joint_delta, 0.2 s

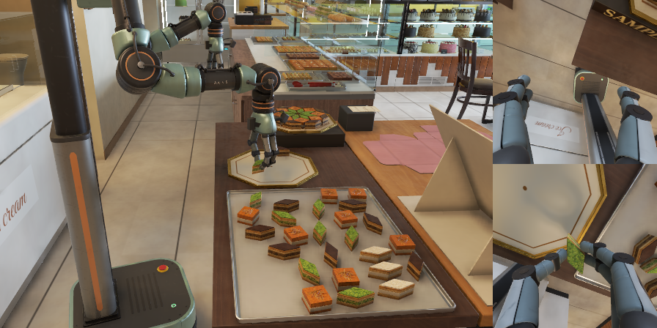R joints -5 25 94 25 -88 79, 388 -376 80, 0 0 -100, 23 -97 0, 21, tips 0 -20 145, 12 16 146, -12 21 147. L joints 7 -4 108 -5 -115 88, 437 219 202, 0 0 -100, 0 -100 0, 126, tips 0 75 145, 12 -74 147, -12 -74 147. Torso joints 945. Base. Camera -29 -1360 546, 32 85 -41, 94 -35 1

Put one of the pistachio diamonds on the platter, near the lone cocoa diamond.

R553386479387463264498t500502500i500501500m500498499 L500501499501500501500 B500500500
